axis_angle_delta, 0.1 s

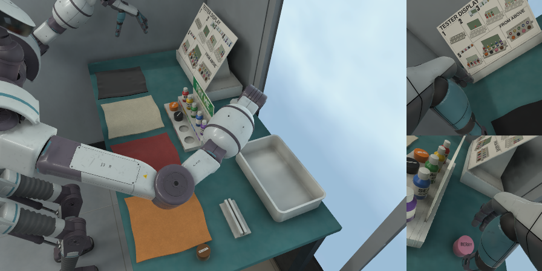R 878 -77 75, 4 -3 -100, 27 96 -1, 65, tips 21 15 153, 30 101 155, 6 101 155. L 584 573 239, 0 0 -100, -100 0 0, 119, tips 21 13 152, 30 -130 154, 6 -130 154. Base. Camera 347 -915 968, 29 65 -70, 93 -37 4

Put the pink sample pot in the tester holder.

right position: -0.2 -0.1 -0.9; rotation: 0.55 -0.44 -0.71 0.7; gripper: 6.1; thumb: 0.0 0.1 0.0; index: 0.0 -0.1 0.0; middle: 0.0 -0.2 0.0
left position: 0.0 0.0 0.0
base: 0.0 0.0 0.0
